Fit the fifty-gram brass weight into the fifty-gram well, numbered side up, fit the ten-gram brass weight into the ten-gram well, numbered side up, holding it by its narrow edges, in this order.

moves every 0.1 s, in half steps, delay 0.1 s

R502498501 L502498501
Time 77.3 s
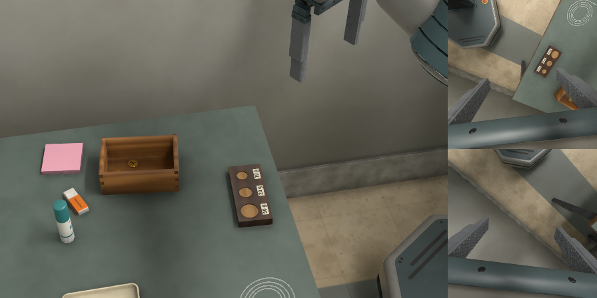C545 R571711590500600500429500429128e634651647 L541685490500600500430500429128e566612408

L488504499500504500500
L463512500500510500500
L430524500500520500500
L398536501500528500460
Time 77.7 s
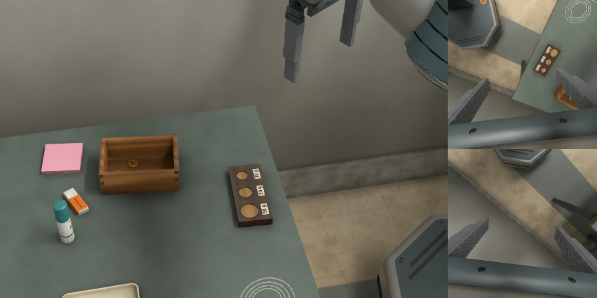C545 R571711590500600500429500429128e634651647 L538687490500600500427500431128e565613409

L378544500499532502460
L369548502499534502460
R504498499 L365548501499536502460
L365548501499536502480
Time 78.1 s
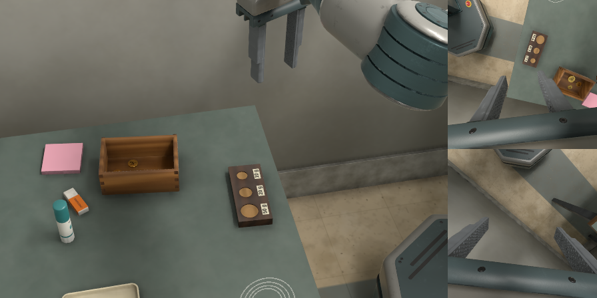C545 R571711590500600500429500429128e634651647 L518694490501600500416501445048e555622412

L366550499501536502500
L368554499501536504500
L371562500501538504500
L375570502501538504500
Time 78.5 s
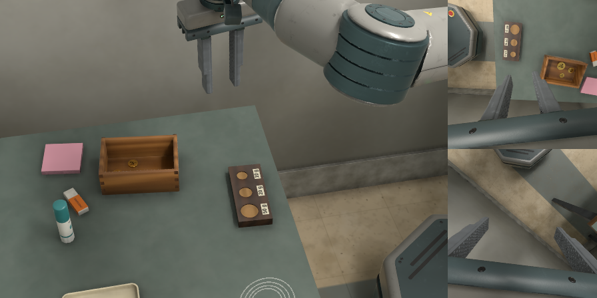C545 R571711590500600500429500429128e634651647 L495703491502600500407501464039e545627420

L382580501501538504500
L387588503501536504500
L398600501501536504500
L406608502501536504500
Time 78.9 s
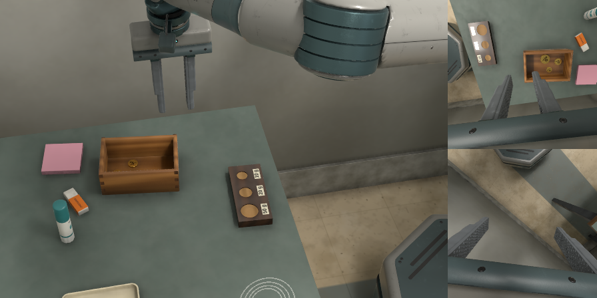C545 R571711590500600500429500429128e634651647 L476716491502600500401501484039e536629432

L421610501501536504500
L435608503501534504500
L453592504501528504500
L468572504501522502500
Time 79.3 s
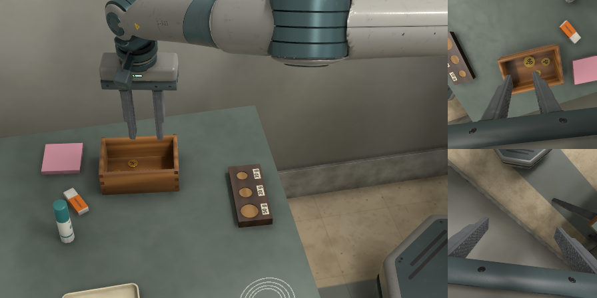C545 R571711590500600500429500429128e634650647 L463735491501600499400501504039e528635444

L482544504
L493522502
L499506502501502502500
hold
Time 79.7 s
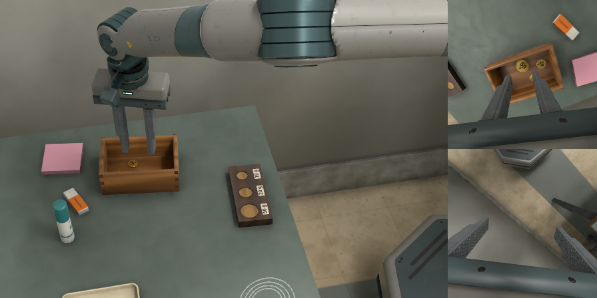C545 R571711590500600500429500429128e634650647 L459743491501600500401501511039e524639449

hold
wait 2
L504496499
L506494500
hold
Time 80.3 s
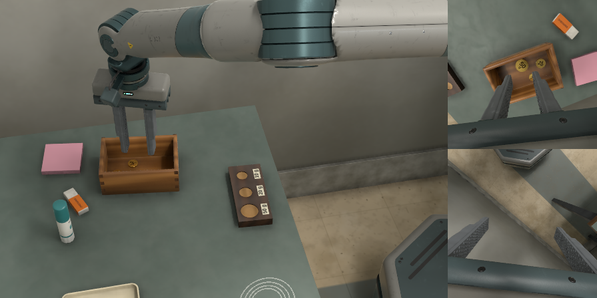C545 R571711590500600500429500429128e634651647 L459743492500600500401500512039e525640449

L506494500
hold
hold
hold
L502514494
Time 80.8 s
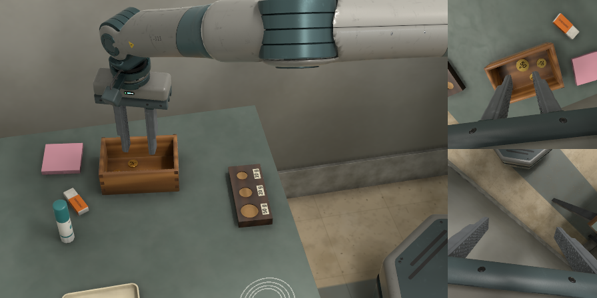C545 R571711590500600500429500429128e634651647 L460743491500600500401500512039e525639448

L501532490
L500556485
L499566487
L500566492e486526529
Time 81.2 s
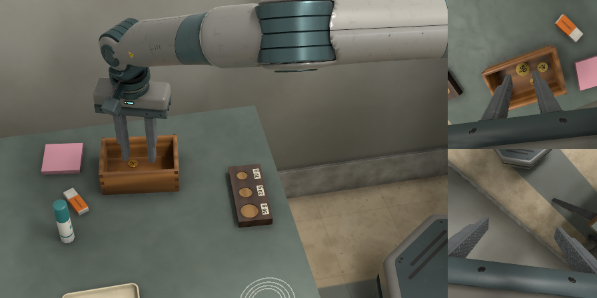C545 R571711590500600500429500429128e634651647 L459749490501600500401501511039e524641449

L501556496e486516536
L502542499e487512534
L502530499
L504518499
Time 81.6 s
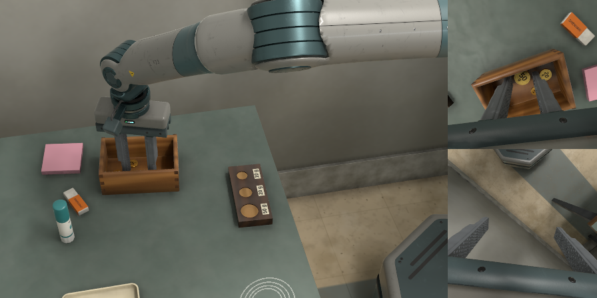C545 R571711590500600500429500429128e634651647 L459758489500600500401501512039e522645453

L502508499
hold
hold
hold
L504496499499500502487
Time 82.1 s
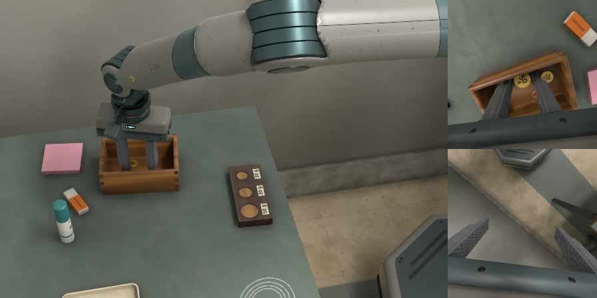C545 R571711590500600500429500429128e634651647 L459761489500600500401500512039e522646454

hold
hold
hold
L504492501
L504472501
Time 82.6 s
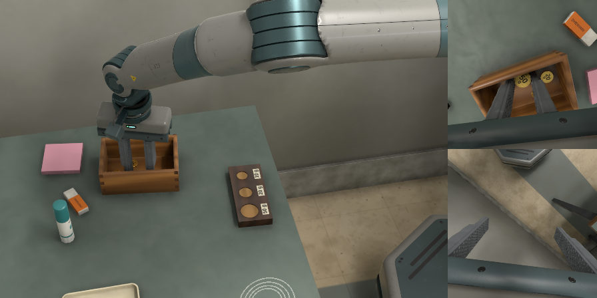C545 R571711590500600500429500429128e634651647 L459760489500600500401500512031e522645454

L504446501
L507412498
L518388495
L546392483502500499500
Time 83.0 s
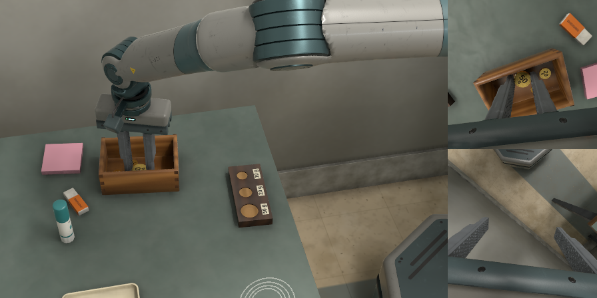C545 R571711590500600500429500429128e634651647 L459754489499600500401499512031e523642452

L580414474e548486399
L604448466505500497500e558536369
L615472465505500497500e566592356
L616488463505500497500e570636364
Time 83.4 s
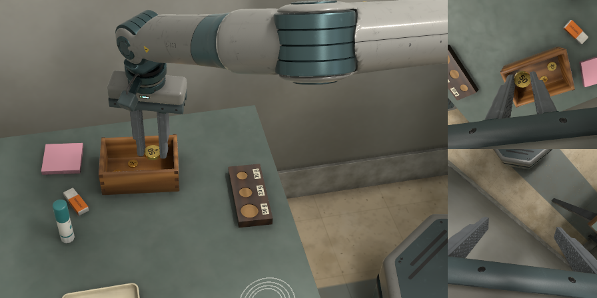C545 R571711590500600500429500429128e634651647 L469739486499600501401499512031e531638435

L615496465505500497500e573674383
L615502467505500497500e579682405
L621510464505500497500e586684428
L619522460504500499500e587658447
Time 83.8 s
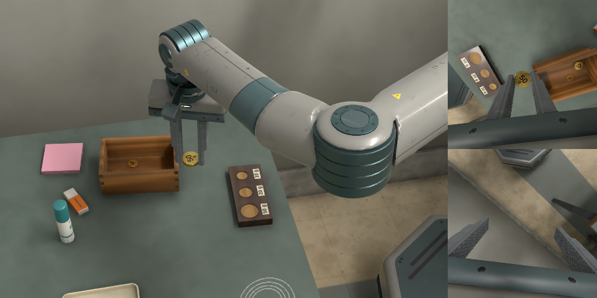C545 R571711590500600500429500429128e634651647 L487738480500600505401499512031e544666413

L606542462
L581556470502500499500
L550558483
L525548492
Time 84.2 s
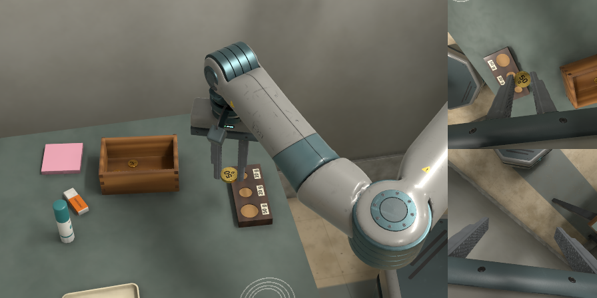C545 R571711590500600500429500429128e634651647 L504743474500600508401499512031e558690405

L511528497501500498500
hold
R504498501 L504502499
hold
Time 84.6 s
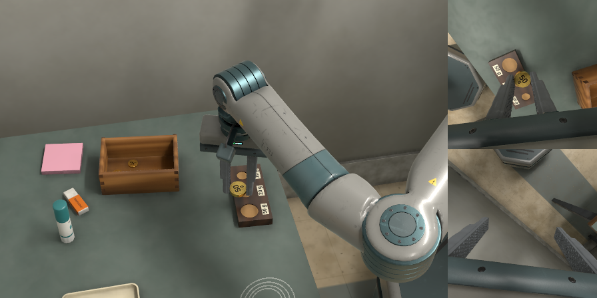C545 R571711590500600500429500429128e634651647 L506750473501600508401500512031e561693403

hold
L511504491
L519510482
L530518475502500501500
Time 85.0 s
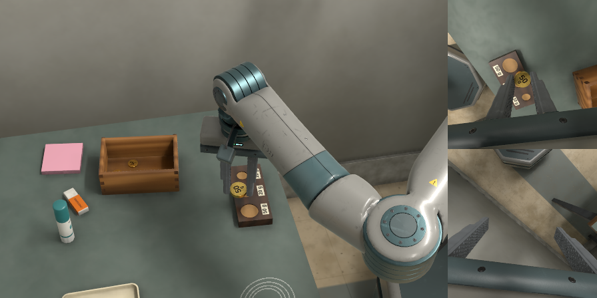C545 R571711590500600500429500429128e634651647 L507750473501600508401500512031e561694403

L532524473
L527524476
L519522484
L511518491
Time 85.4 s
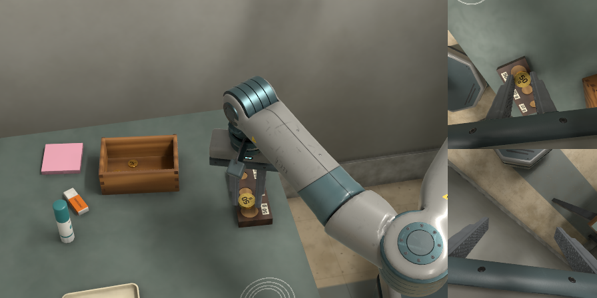C545 R571711590500600500429500429128e634651647 L511754469501600510401500512031e568699401

L505514495
hold
L502502499
L502500499
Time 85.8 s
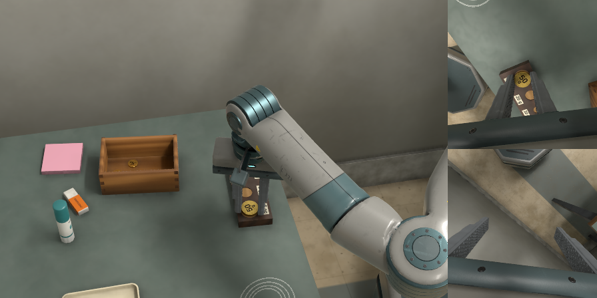C545 R571711590500600500429500429128e634651647 L512757467501600509401500512031e570701400

L503500497496500501500
L502500499489500501500
L502500499482500504500
L502500501485500502500
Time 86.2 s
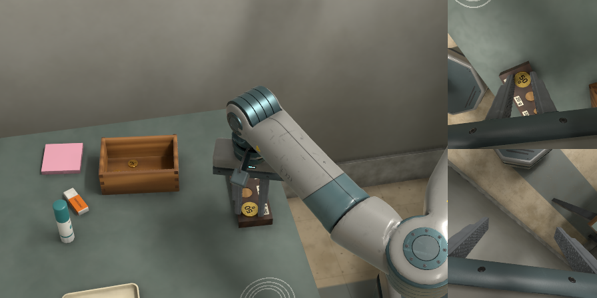C545 R571711590500600500429500429128e634651647 L512758467501600507401500512031e569700401

hold
hold
hold
hold
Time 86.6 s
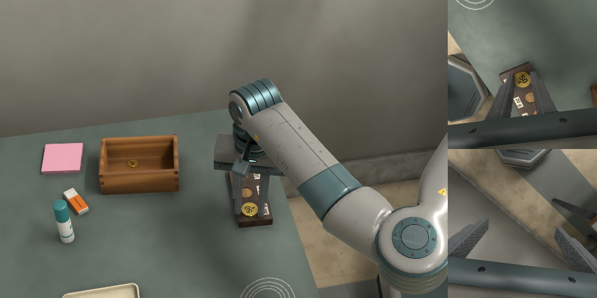C545 R571711590500600500429500429128e634651647 L512758467500600501401500512031e566697401

hold
L502498499498500499510
L502498499498500499508
hold
hold
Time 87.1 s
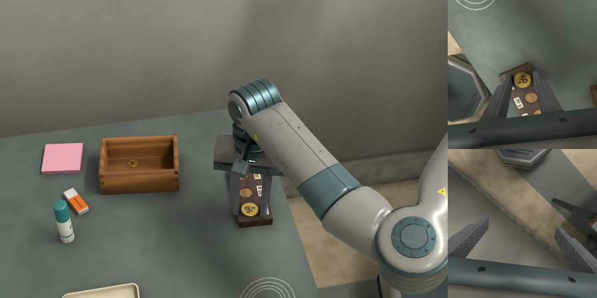C545 R571711590500600500429500429128e634651647 L512758467500600500401500512039e566697401

L504484501
L501460502
L487434509500500500488
L465412522
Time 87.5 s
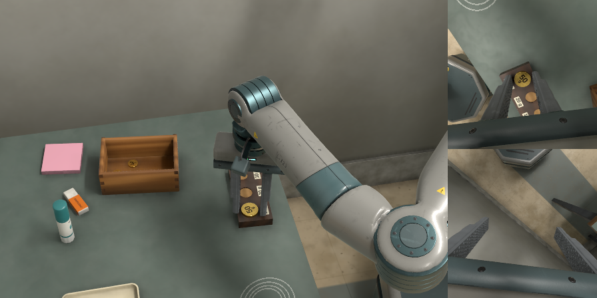C545 R571711590500600500429500429128e634651647 L512756467500600500401500512039e565696401

L436416537
L410434550500498500500e404382542
L395462559500496500500e399348551
L391480558499492502500
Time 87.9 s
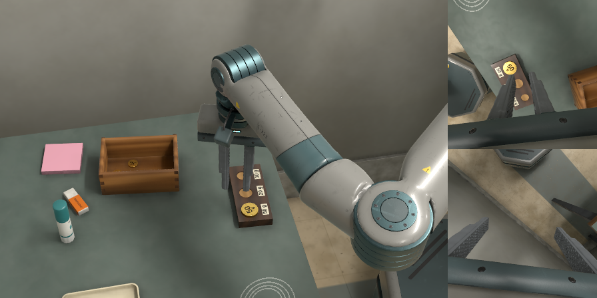C545 R571711590500600500429500429128e634651647 L503744472501600500401501512027e555685406

L392488556501492502500e403304590
L387492557501492502500e409314616
L382494561501492502500e412352640
L378498567501492502500
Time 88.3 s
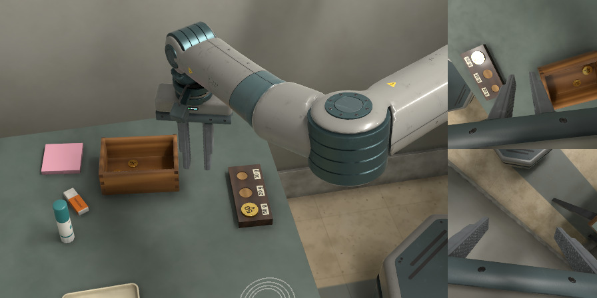C545 R571711590500600500429500429128e634651647 L485741482501600499400501508027e539654419

L380500569501492504500
L390502563
R502498499 L404504555503496505500
L428508543503496503500
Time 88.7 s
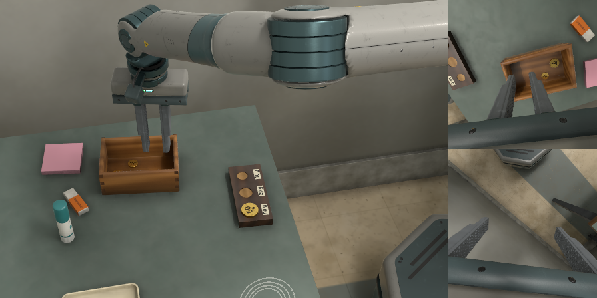C545 R571711591500600500429500429128e634651647 L465741492501600499400501503027e526640443

L453510529e474510572
L475508514
hold
L499498502499500502500
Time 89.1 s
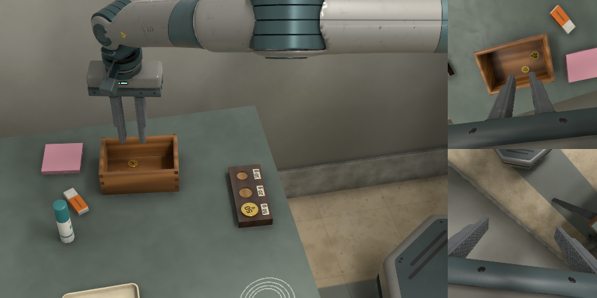C545 R571711590500600500429500429128e634650647 L455743499501600500400501501027e522641456

hold
R504498501
hold
R504504501e498510499 L502504499e498512508
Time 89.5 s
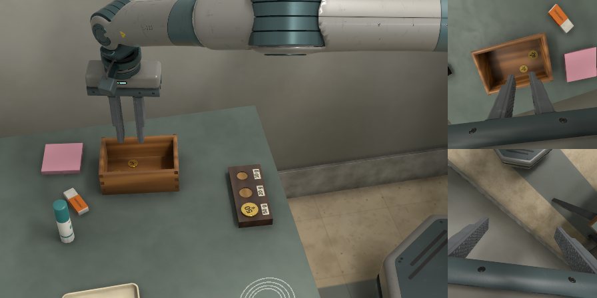C545 R571711590500600500429500429128e634650647 L455743499500600500400500501027e522641457

R504518499e499524498 L502518499e497526505
R502534499e497536497 L502532499e496540507
R502540501e497544497 L504540499e496546507
R502534501e499538498 L504532499e498540508
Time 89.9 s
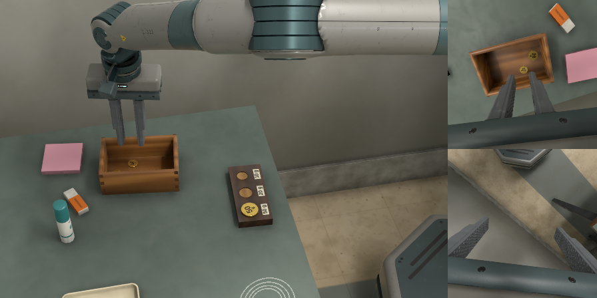C545 R571714590500600500429500429128e634653647 L455746499500600500400500501027e522644457

hold
hold
hold
hold
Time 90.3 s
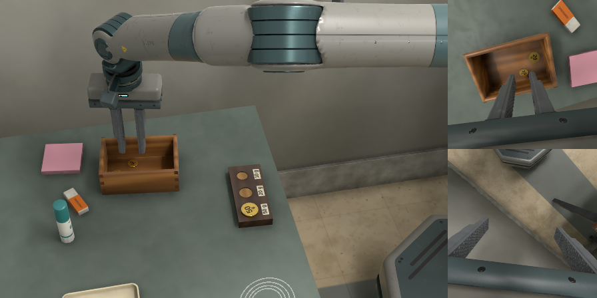C545 R571718590500600500429500429128e634658647 L455750499500600500400500501027e522648457

hold
L502498501
L502498501
L501510498
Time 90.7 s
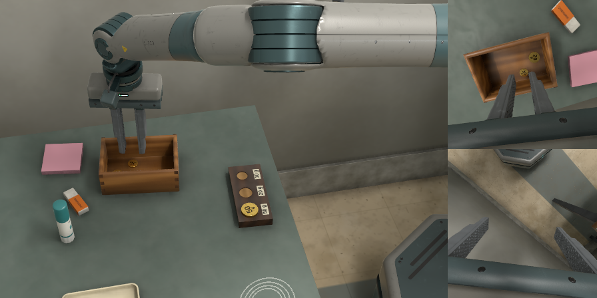C545 R571718590500600500429500429128e634658647 L455750499500600500400500501027e522648457

L500526494e491508525
L498540493e490514528
L499546496e487518532
L502542499e490516528
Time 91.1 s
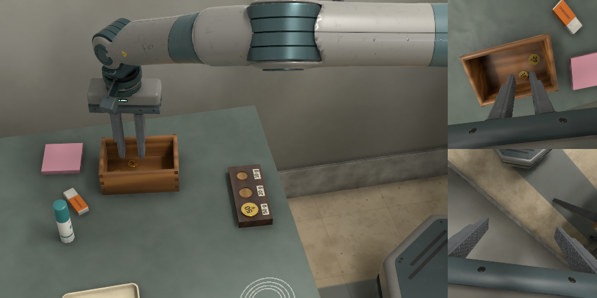C545 R571718590500600500429500429128e634657647 L454754498500600500400500501027e521649459

L502534501e492510531
L502520501e493506527
Le497502520
hold
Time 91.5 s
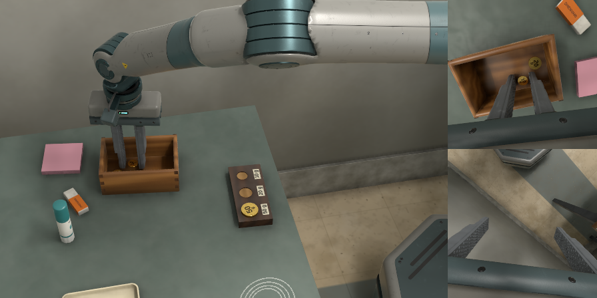C545 R571718590500600500429500429128e634657647 L454761498500600500400500501027e520650463

hold
hold
L504496499500500500487
hold
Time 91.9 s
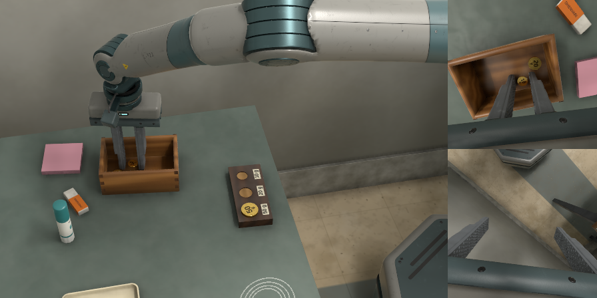C545 R571718590500600500429500429128e634658647 L454761498500600500400500501027e520650463

hold
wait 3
L502492501
L502474501
L504450499
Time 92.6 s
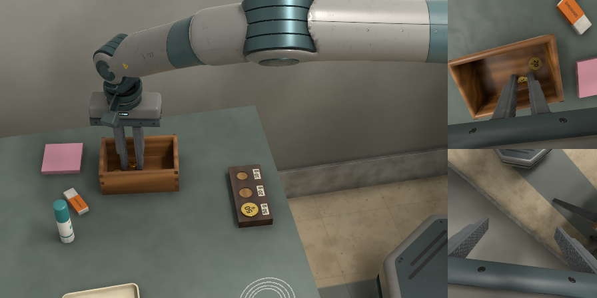C545 R571718590500600500429500429128e634657647 L454761498500600500400500501019e520650463

L519420497
L537400493
L567404489496500499500
L594424480492500500500
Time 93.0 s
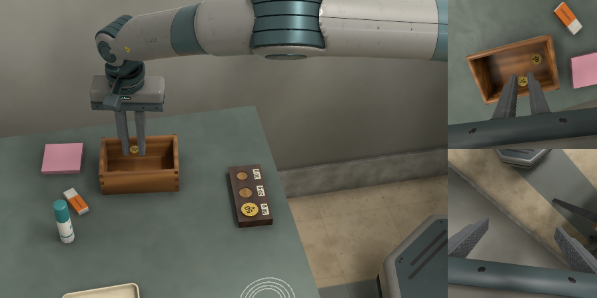C545 R571718590500600500429500429128e634658647 L457748497499600500400499501019e522644459

L616454476488500499500e541438441
L630476473486500498500e539446446
L634492472486500498500e536452458
L634502472486500496500
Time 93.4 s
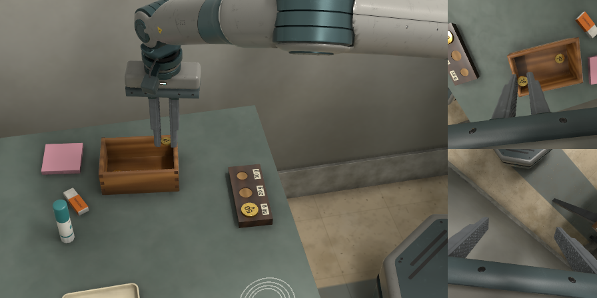C545 R571718590500600500429500429128e634657647 L475741494499600494400499502019e529633447

L623514473486500496500
L606524477488500497500
L577534483490500497500
L546536490
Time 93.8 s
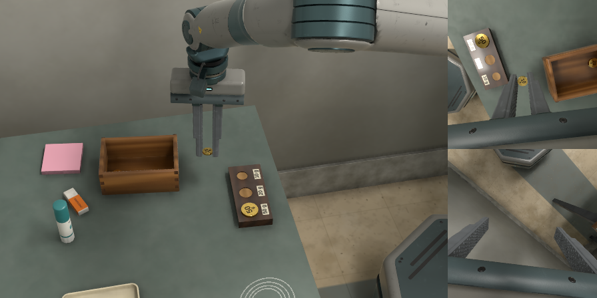C545 R571718590500600500429500429128e634658647 L494744489499599488400499502019e534627441

L524526494496500499500
hold
hold
hold
